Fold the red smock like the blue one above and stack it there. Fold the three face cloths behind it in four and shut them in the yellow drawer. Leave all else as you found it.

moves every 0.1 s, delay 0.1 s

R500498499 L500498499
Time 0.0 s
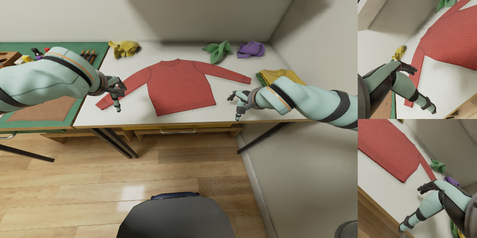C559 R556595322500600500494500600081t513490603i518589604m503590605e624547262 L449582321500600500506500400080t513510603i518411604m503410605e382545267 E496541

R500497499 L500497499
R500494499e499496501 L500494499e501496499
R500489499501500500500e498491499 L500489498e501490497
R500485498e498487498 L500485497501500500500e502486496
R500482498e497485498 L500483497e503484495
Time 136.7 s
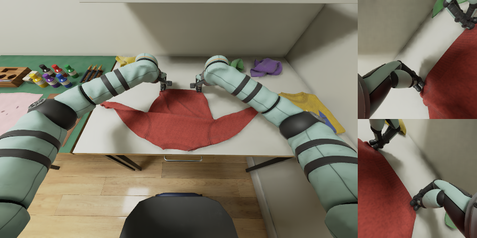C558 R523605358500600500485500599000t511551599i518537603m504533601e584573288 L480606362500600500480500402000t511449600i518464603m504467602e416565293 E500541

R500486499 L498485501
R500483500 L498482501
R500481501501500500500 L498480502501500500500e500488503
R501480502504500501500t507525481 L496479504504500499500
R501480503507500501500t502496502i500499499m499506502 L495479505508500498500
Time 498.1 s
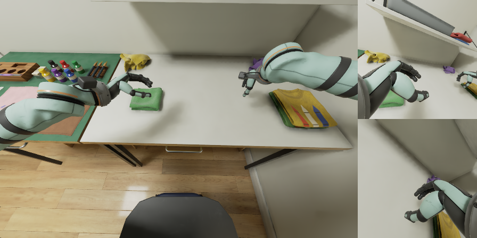C558 R569587342500600500530500595043t513511604i518567605m503568606e620538273 L476566320590543506507500400036t512485604i517437606m503436605e378564262 E500541

B543465500
B540468500
B533473500
B524480500
B513490500
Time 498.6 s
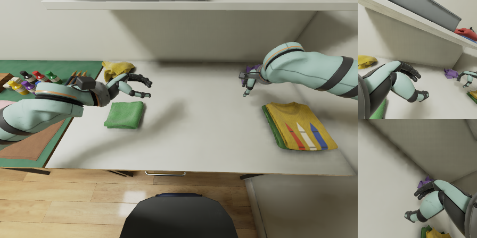C558 R568588340500600500530500595043t513511604i518567605m503568606e618537268 L475565319590544506507499400036t512485604i517437606m503436605e374563257 E500541

hold
hold
hold
hold
hold
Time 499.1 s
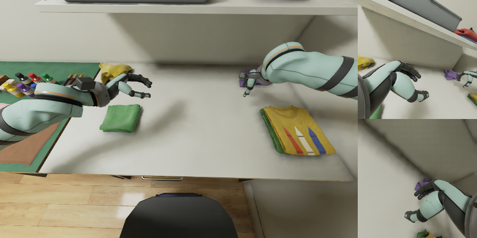C558 R568587341500600500530500595043t513511604i518567605m503568606e618537269 L475565319590544506507500400036t512485604i517437606m503436605e375563258 E500541

hold
hold
R500498499i500499500m500499500
R504500506500502500500t500503500i500498500
R508503514500505500500t500509499i499494499m500497499
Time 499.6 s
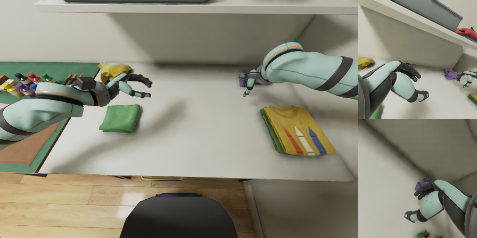C558 R568588341500600500530500595043t513511604i518567605m503567606e618537269 L475565319590544506507500400036t512485604i517437606m503436605e374563257 E500541

R511505520500509500500t500503500i500498500m500498500
R512505523500511500500t500499500i500501500m500499500
R513505525501511500500
R515505526501512499500
R516505526501512499500
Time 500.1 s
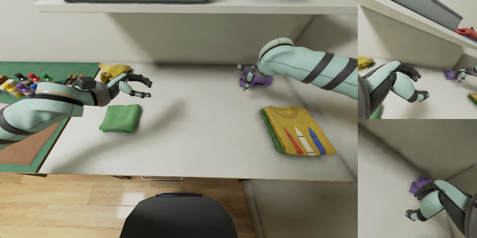C558 R574591353499600499545501589038t513514604i518565605m504565605e613541275 L475565319590544506507500400036t512485604i517437606m503436605e374563257 E500541

R517506525501512500500
R517506524501512500500
R515505522501511499500
R513504519501509499500
R511502515501507500500
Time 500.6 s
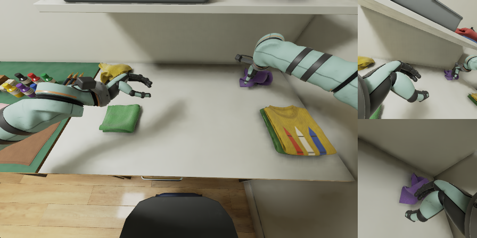C558 R583595367500600499564501577039t513513604i518565605m504565605e604545283 L475565319590544506507500400036t512485604i517437606m503436605e374563257 E500541

R507500508
hold
hold
hold
hold
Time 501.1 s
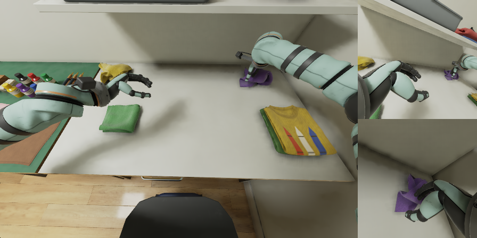C558 R586596371500600500569500573039t513513604i518565605m504565605e601546285 L475565319590544506507500400036t512485604i517437606m503436605e374563257 E500541

hold
R500499499
hold
R501498499
hold
R500498499
hold
R500499499500502500500t500503500i500498500m500499500
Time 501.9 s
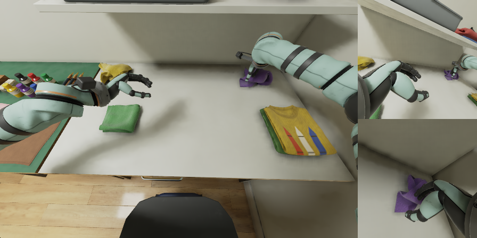C558 R586596371500600500569500573039t513513604i518565605m504565605e601546285 L475565319590544506507500400036t512485604i517437606m503436605e374563257 E500541

R500499498501505500500t500507500i500496500m500497500
R500500497501508500500t500502500i500499500m500499500
R501501497500511500500t500499500
R501501497500513499500
R501501497500514499500
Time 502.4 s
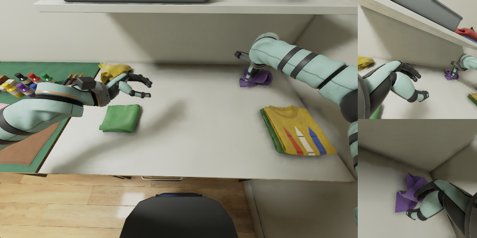C558 R587597371500600500577500564034t513517604i518563605m504564605e599546286 L475565319590544506507500400036t512485604i517437606m503436605e374563257 E500541

R501501496500514500500
R501501496500514500500
R501502497500514500500
R501501497500514500500
R501501496500514500500
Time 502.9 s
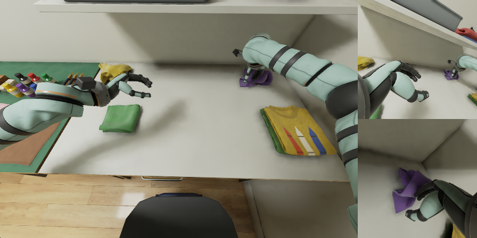C558 R587599370500600500591500541037t513515604i518564605m504564605e594547290 L475565319590544506507500400036t512485604i517437606m503436605e374563257 E500541

R501502496500514500500
R501502497500514499500
R501503498500514499500
R502505498500511500500
R502507499500507500500
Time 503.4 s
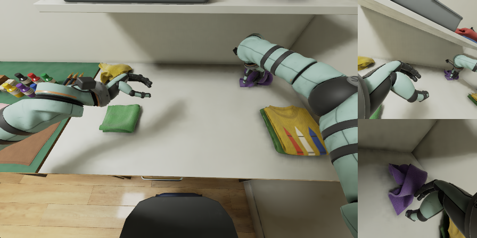C558 R588601369500600500599500515037t513515604i518564605m504564605e586549293 L475565319590544506507500400036t512485604i517437606m503436605e374563257 E500541

R502509500500504500500
R502509501500503500500
R502505501
R501501499
hold
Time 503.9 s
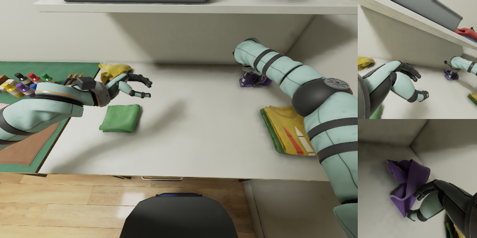C558 R589606370500600499600500506037t513515604i518564605m504564605e580552295 L475565319590544506507500400036t512485604i517437606m503436605e374563257 E500541

hold
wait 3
R500499497
Ri500501500
hold
Ri499501501
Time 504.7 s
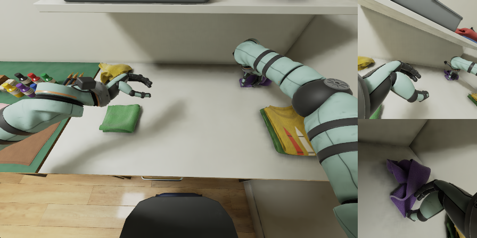C558 R589606370500600500600500506037t513515604i518564605m504564605e581552295 L475565319590544506507500400036t512485604i517437606m503436605e374563257 E500541

hold
hold
hold
R500498499
R501498501i501499499
R501498501
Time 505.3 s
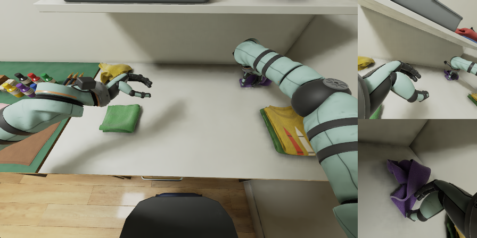C558 R589606370500600499600500506037t513515604i517565606m504564605e580552295 L475565319590544506507500400036t512485604i517437606m503436605e374563257 E500541

R501499500
R501501499
R500502499
R500501498
hold
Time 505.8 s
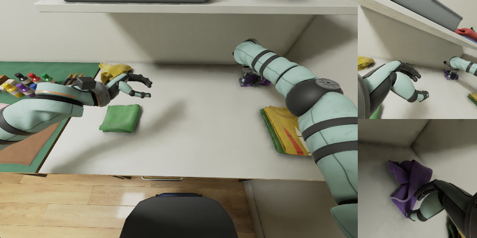C558 R590607372500600500600500506037t513515604i518564605m504564605e577552296 L475565319590544506507500400036t512485604i517437606m503436605e374563257 E500541

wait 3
R500501497
hold
Ri500501501
R500501498
hold
hold
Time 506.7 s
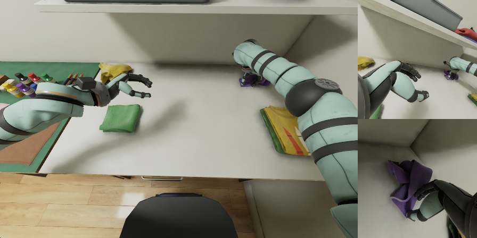C558 R590607372501600500600499506037t513515604i518564606m504564605e577553296 L475566319590544506507500400036t512485604i517437606m503436605e375563257 E500541

hold
Rt500504500i500494500m500495500
R500502497
Rt500504500i500494500m500495500
Rt500504500i500493499m500495500
Ri500493499m500495500
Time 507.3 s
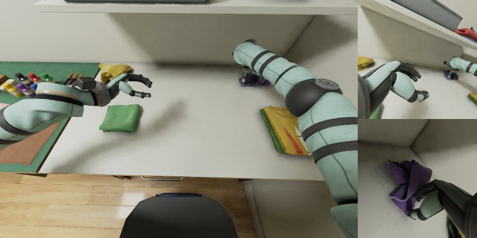C558 R590607372501600500600499506028t513518604i518560606m504559605e577553296 L475566319590544506507500400036t512485604i517437606m503436605e374563258 E500541

Rt500503500i500493500m500495500
Rt500504500m500495500
Ri500495500m500495500
Rt499504500i500493500m500495500
Rt499504500m500495500
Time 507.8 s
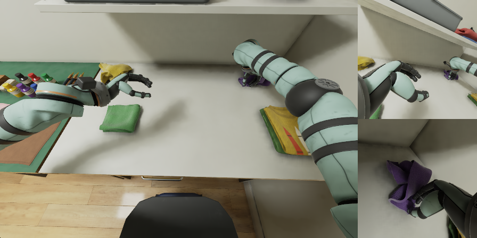C558 R590607372501600500600499506018t513523604i518554606m504552605e577553296 L475565319590544506507500400036t512485604i517437606m503436605e374563258 E500541

R500501498t500504500i500494500m500494500
Rt500504500i500493499m500494499
R499502498t500505500i500493499m500494499
Rt500505500i500493500m500494500
Rt500505500i500494500
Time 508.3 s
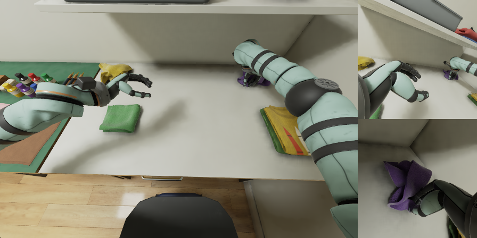C558 R590607372501600500600499506005t513527605i518546606m504544605e577553296 L475565319590544506507500400036t512485604i517437606m503436605e374563258 E500541

Rt500506500m500495500
Rt500507499i500499499
R500502497500500500500t500505499i500497499m500498499
Rt502521492i498486494m501492496
Rt504535482i497476487m501487492
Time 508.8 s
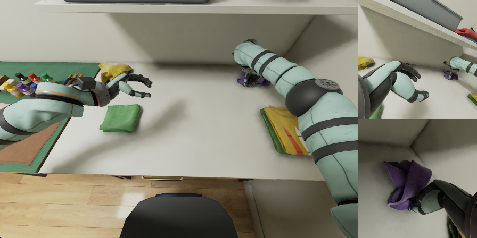C558 R590607372501600500600499506000t513529606i518542606m503541606e578553296 L475565319590544506507500400036t512485604i517437606m503436605e374563258 E500541

Rt506544472i495471481m502483489
hold
Rm501491493
Ri495471481m501493496
R500502498
